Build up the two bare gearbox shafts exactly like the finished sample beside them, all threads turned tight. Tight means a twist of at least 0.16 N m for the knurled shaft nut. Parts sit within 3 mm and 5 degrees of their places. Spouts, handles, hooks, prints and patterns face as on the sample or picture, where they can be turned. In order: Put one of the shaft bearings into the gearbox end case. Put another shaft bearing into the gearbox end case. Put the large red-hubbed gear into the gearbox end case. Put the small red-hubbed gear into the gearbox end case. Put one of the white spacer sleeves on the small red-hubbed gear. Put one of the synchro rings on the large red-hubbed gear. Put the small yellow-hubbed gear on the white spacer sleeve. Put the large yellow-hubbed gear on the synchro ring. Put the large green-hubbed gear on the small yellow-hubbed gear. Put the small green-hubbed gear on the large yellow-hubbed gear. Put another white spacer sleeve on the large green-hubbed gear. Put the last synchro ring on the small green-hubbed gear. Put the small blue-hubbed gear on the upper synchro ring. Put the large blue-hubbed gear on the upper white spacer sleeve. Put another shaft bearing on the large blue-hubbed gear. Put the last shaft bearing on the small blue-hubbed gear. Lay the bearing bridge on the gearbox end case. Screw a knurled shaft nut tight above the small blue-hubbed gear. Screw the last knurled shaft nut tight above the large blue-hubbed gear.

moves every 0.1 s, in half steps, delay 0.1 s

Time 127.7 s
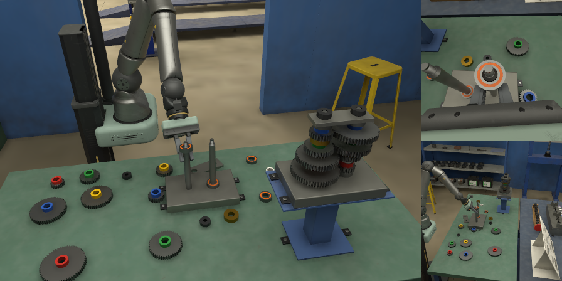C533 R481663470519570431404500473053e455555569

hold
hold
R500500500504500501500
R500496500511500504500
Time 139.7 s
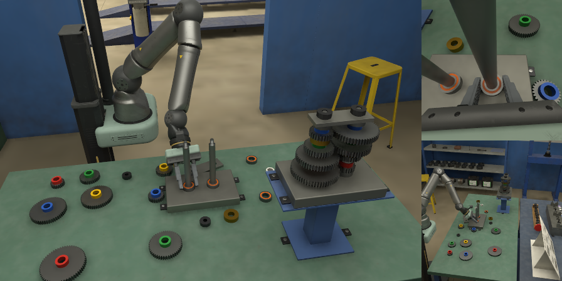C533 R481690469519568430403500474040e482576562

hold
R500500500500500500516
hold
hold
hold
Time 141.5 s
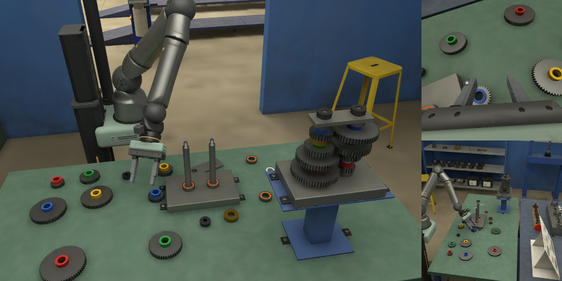C533 R440681461480570431404500527056e476572556

R430496416500532500500
R434496413500532500500
R438498410500530500500
R442498410500528500500
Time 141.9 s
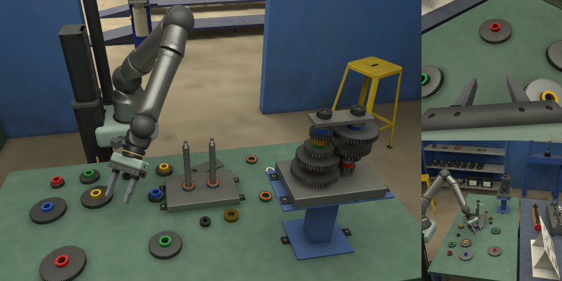C533 R425681442464570438413500550056e475580539

R444498410500528500500
R447500407500528500500
R447504407500526500500
R446510409500524500500e466556420
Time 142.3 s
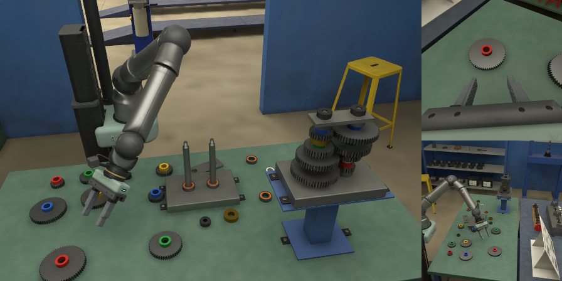C533 R413681421452570448426500567056e472591522

R444520413500522500500e457560420
R445530417500520498500e460572423
R456538438500512498500e469566440
R470544460500506500500e476552459
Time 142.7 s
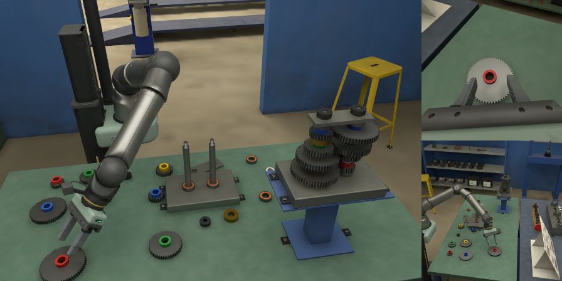C533 R400689403445571456437499578056e463606506

R485536480
R495526495
R500512500
hold
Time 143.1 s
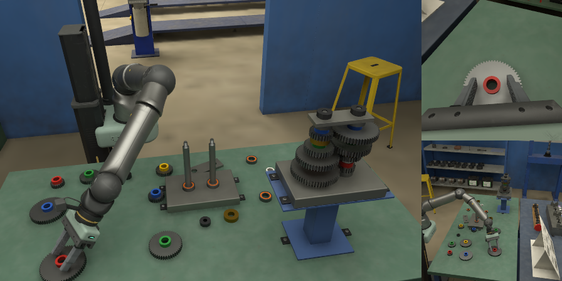C533 R399694402444571456438499578056e461611502

R500500500
hold
R500500500500500500460
R500500500500500500460
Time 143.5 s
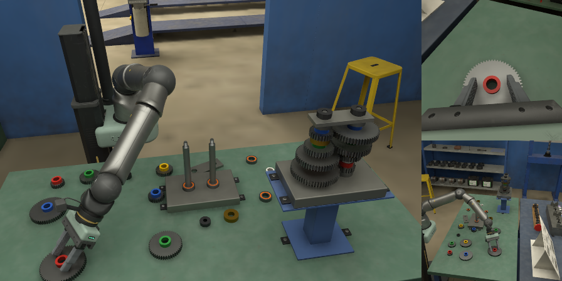C533 R399694402444571456438500578050e461611502

R500500500500500500460
R500500500500500500490
R500498500500500500490
R507488505500500500490
R516472514500498500500
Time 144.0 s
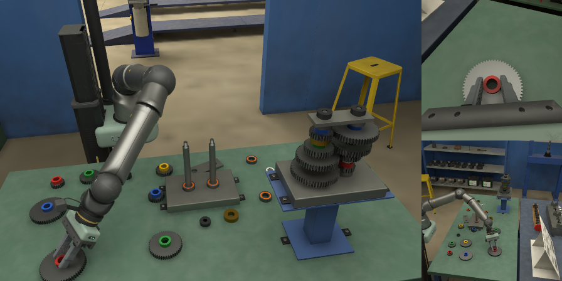C533 R399693402445571456438500578031e461610503

R530446524498492500500
R541426530498484502500
R552414538498478502500
R555412544498474500500
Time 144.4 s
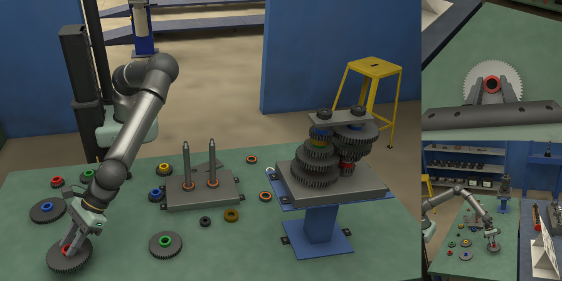C533 R408680408450571450429499571030e465596513

R558416546500470500500
R557422544500468500500
R559422544498466500500
R558424546498464502500
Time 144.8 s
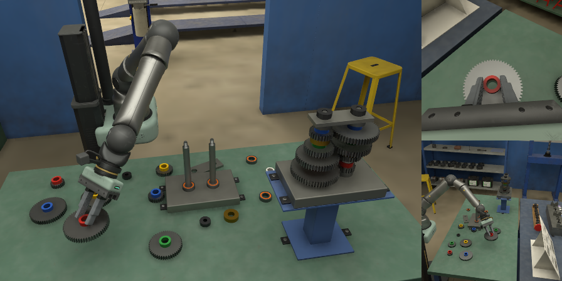C533 R421663418464571439414500551030e462576530

R562428547500464502500
R564430549500466500500
R567434552498468500500
R571440556498468500500
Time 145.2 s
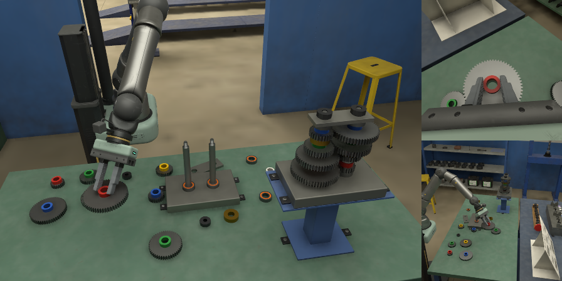C533 R433651428479571433405500530030e453561547

R576448561498472500500
R576454563498476500500
R579464567500480500500
R579472567500482498500
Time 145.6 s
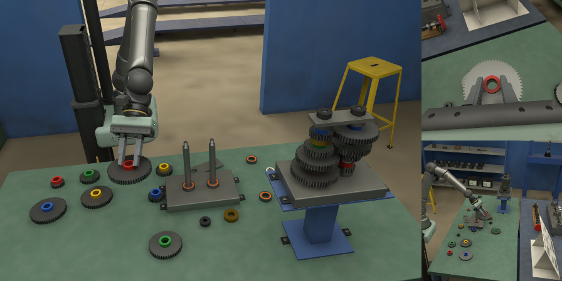C533 R451640444494571430400499508030e447554563

R579478569498486500500
R581484568498490500500
R581488568498492500500
R577494565498494500500
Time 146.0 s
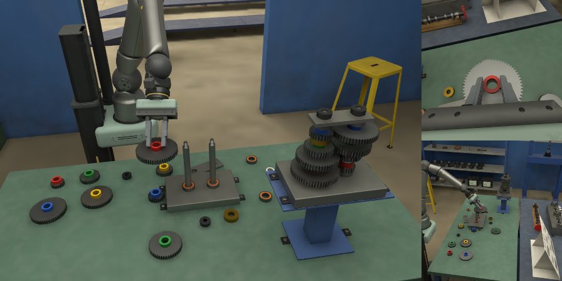C533 R467638457500571430400500500030e448552577

R565496557498496500500
R551496543
R533496527
R521496517
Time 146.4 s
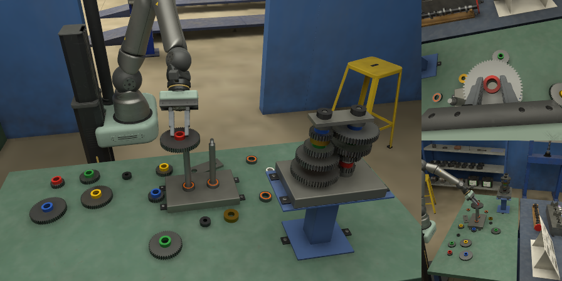C533 R480639469501571430400499498030e452554585

R509496509
hold
hold
R500510500
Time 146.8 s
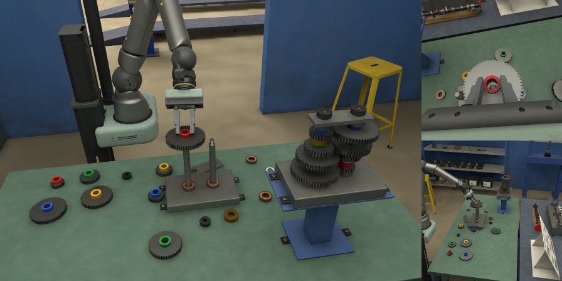C533 R481639470501571430400499498030e453555586

R498524500498500498500
R498534500
R498540502498500500500
R500556502
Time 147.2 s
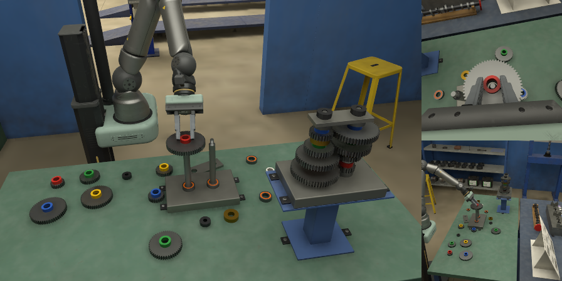C533 R481647469502570429400500498030e459557585

R500574502
R500588502
R500592502
R498582502
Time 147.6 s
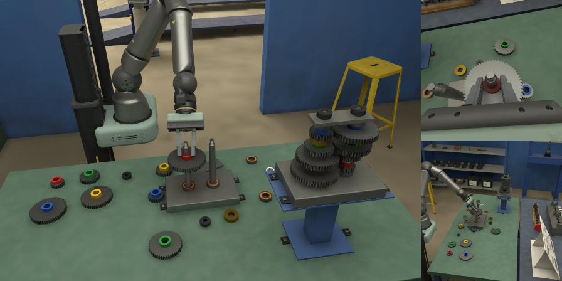C533 R481664469502570429400500498030e473566579

R498568502
R498550502
R498534502
R498526502
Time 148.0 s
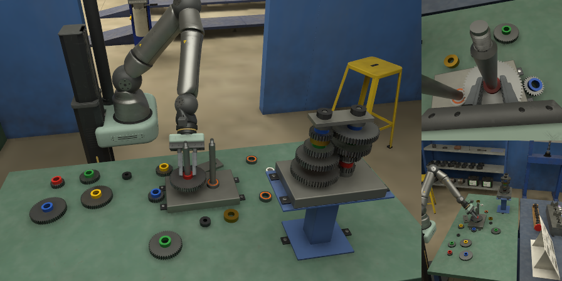C533 R481679469502570429400500498030e483574574

R500526502e524526496
R500518502e520524497
R500520502e513518494
R498524502e511518490
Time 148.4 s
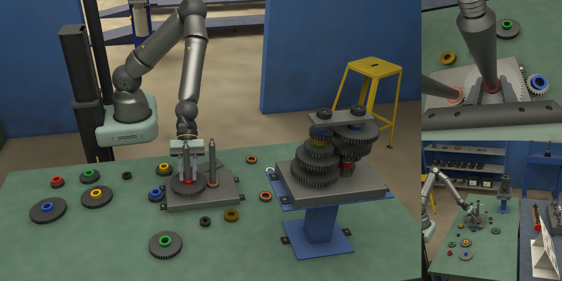C533 R481683469502569428400500498030e486578574

R498526502
hold
R498524502
R498516502
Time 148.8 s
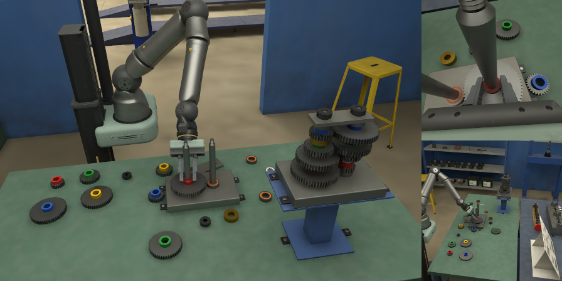C533 R481683469502569427400500498030e487579575

R498508502
R498502502
R498496502
hold
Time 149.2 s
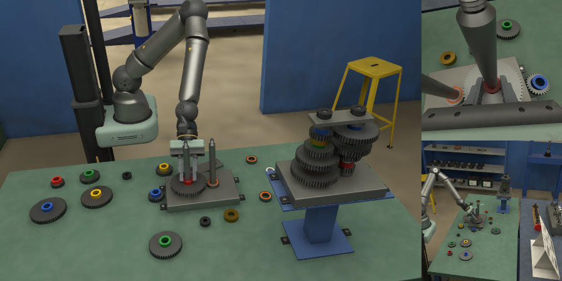C533 R481683469502569428400500498030e486577574

hold
R500494502
hold
hold
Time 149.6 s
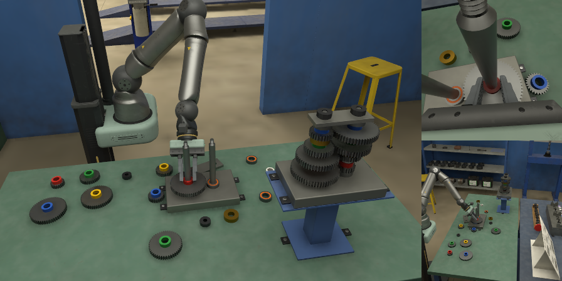C533 R481683469501571429400500498030e485577574

hold
R500500500498500500524
hold
hold
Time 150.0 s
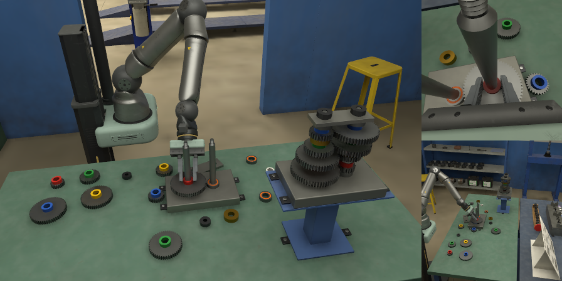C533 R481683469502570429400500498054e486577574

hold
hold
R496496515502500500500
R491488532502502500500
R469478549500512500500
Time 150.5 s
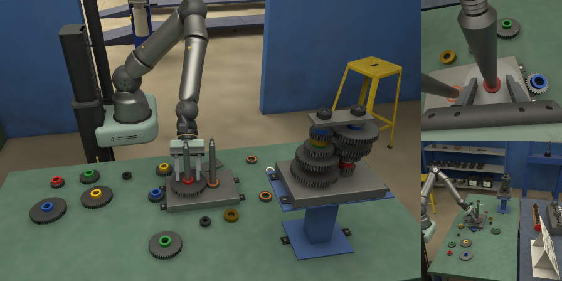C533 R480682473501571429400500498054e484575577

R446474557500522500500
R425474550500528500500
R413478538500534500500
R407482526500538500500
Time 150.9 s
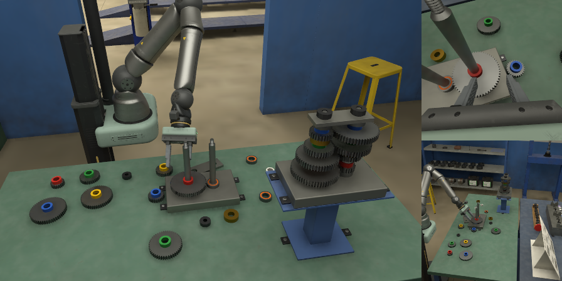C533 R467677483489571430401500515054e481572590

R406486519500538502500
R406490510500538502500
R408490508500536500500
R406490506500536500500
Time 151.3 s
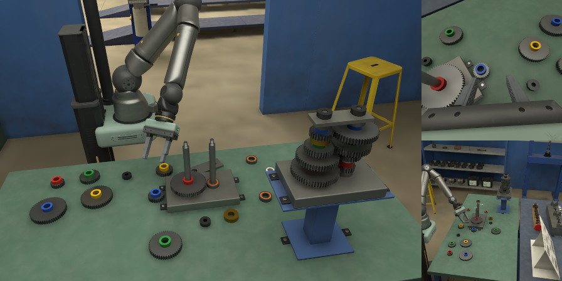C533 R444673487468571437411500545054e481573590

R408492504500538500500
R411492501498538502500
R409494500500536502500
R407496500500536500500
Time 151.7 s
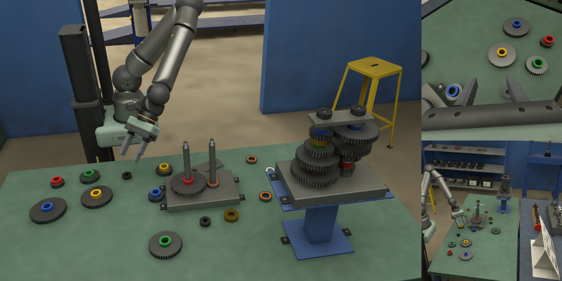C533 R426672487453570447425500566054e483575582

R407498500500538500500
R407500502500536500500
R405504500500536500500
R401510501500536500500e490512408
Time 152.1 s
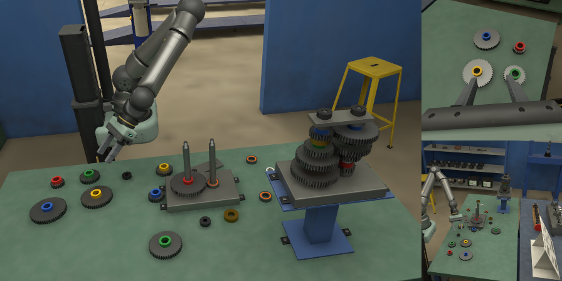C533 R402672488439571464450500586054e483576565

R401514499500536502500e483516399
R399524499500536502500
R401534499500532500500
R407546498500526500500
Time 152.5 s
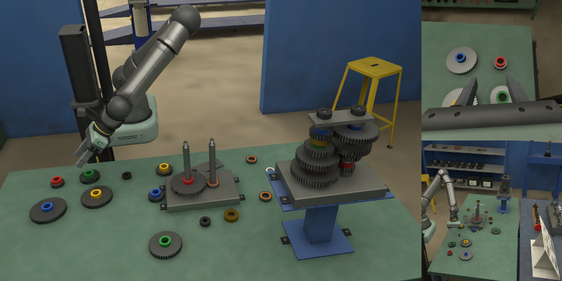C533 R380677488431570482474500597054e478581541

R415556497500520500500
R437558496498512500500
R459552496498506500500
R482538499500502500500
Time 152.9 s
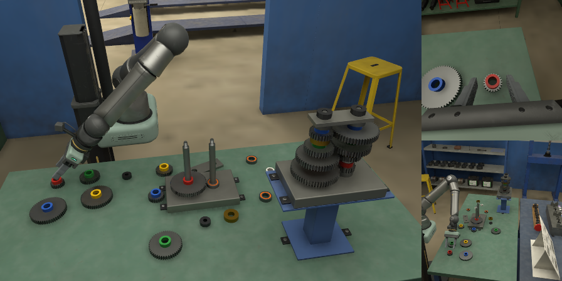C533 R366688487430570489485500599054e469589521

R494526499
R500512500
hold
hold
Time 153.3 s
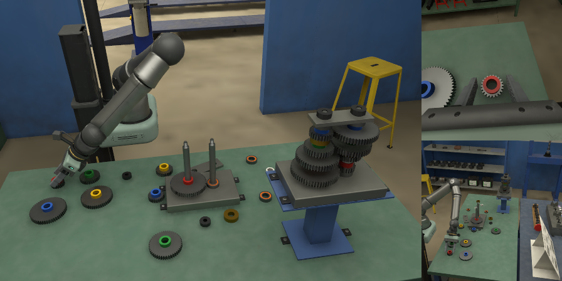C533 R364693487430570490485500599054e468592519

R500500500500500500460
R500500500500500500460
R500500500500500500460
R500500500500500500490
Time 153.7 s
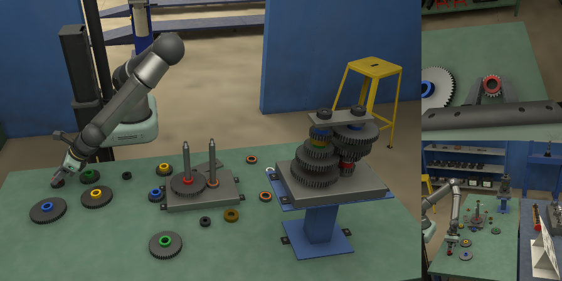C533 R364693487430570489485500599032e468592519

R504494499500500500490
R514482502500498500490
R531464501500492500500
R550448498500484500500
R566440494500478500500
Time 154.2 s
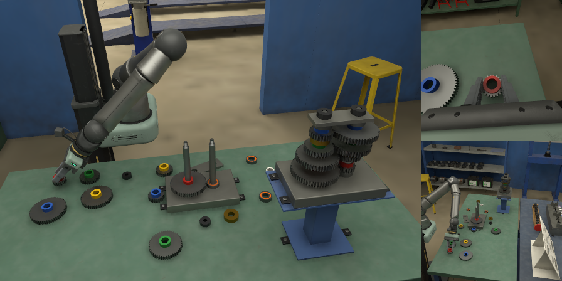C533 R371686487431570485479500598032e472586528

R576438494500472500500
R578440492500466500500
R577444490500464502500
R575450488500466502500
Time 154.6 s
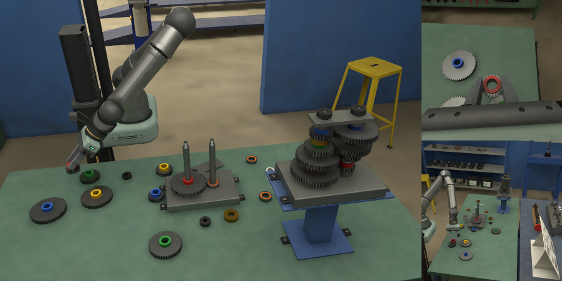C533 R388673485437571468455500590032e478575552

R573452489500466500500
R569454491500464500500
R571454491500464500500
R571456489500466500500
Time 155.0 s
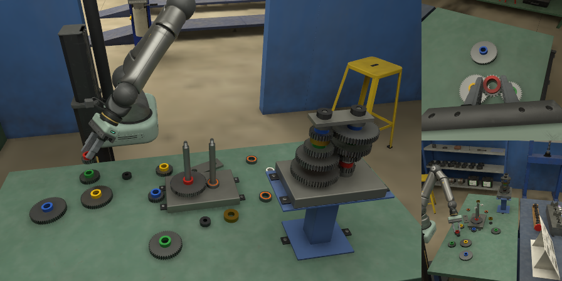C533 R402663483446571454435500576032e474567572

R571458489500466500500
R573458489500464500500
R575458488498464500500
R579460490498466500500
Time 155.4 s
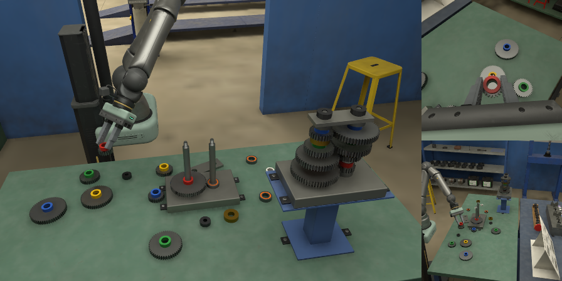C533 R419654481460571442417500556032e465561587

R588460491500464500500
R592462490500464500500
R597464489500466500500e453482523
R602468490500468500500e459484512
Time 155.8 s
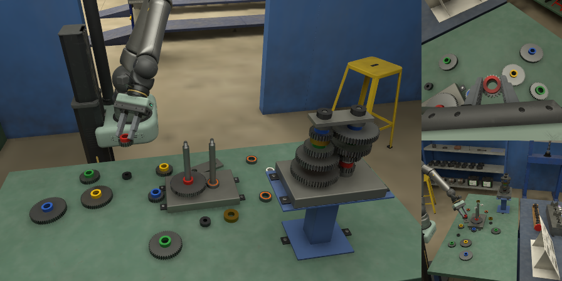C533 R438645478477571433405500532032e455557596

R602470490500472500500e472490504
R606474490500474500500
R606480490500478500500
R604486490500480498500
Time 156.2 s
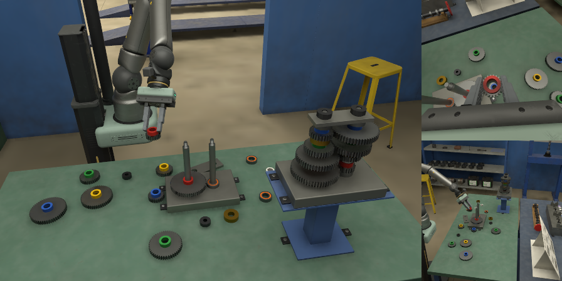C533 R464639476493571430400499509032e452555596

R604490492500484498500
R604494492500488500500
R602498492500490500500
R592502492500492500500
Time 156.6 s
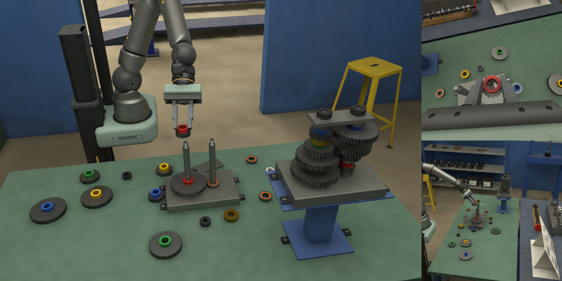C533 R488637474500571429400499499032e458558592

R572504493
R552504496
R532502499
R516500500500498498500
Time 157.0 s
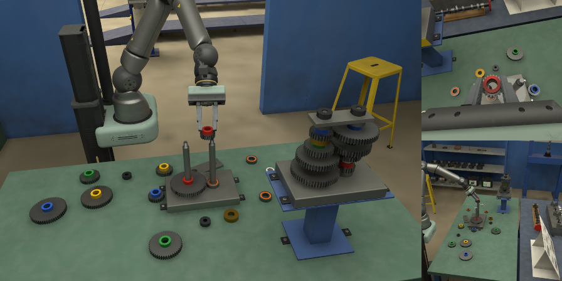C533 R499638473501571429400499498032e465561590

R506500499
hold
hold
hold
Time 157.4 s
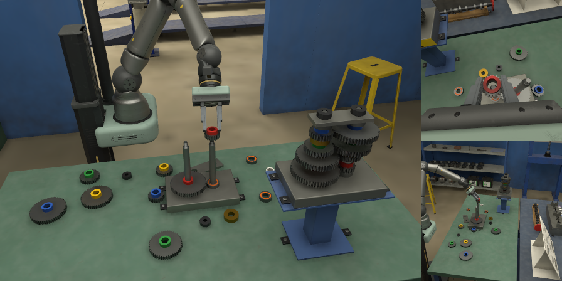C533 R501638473502571429400500497032e465561590

R498514498
R498532498498500500500
R500548498
R500558500
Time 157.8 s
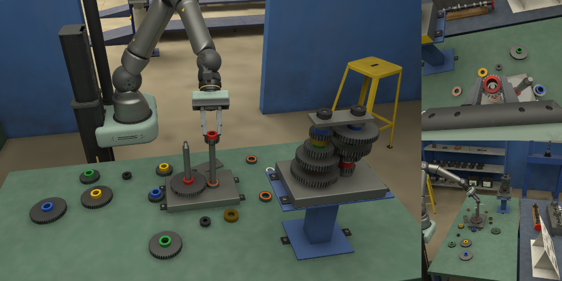C533 R501647472502570429400500497032e469563589

R500574500
R500588500
R500594500
R500594500
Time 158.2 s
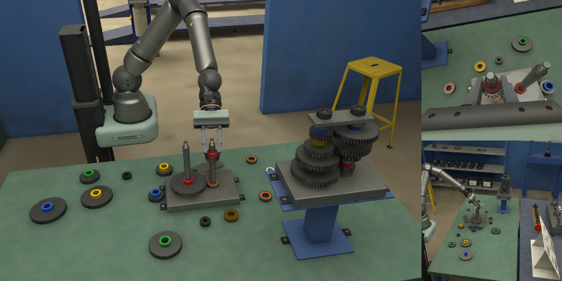C533 R501666472502570429400500497032e479571586

R498580500
R498562500
R500546502
R500536500
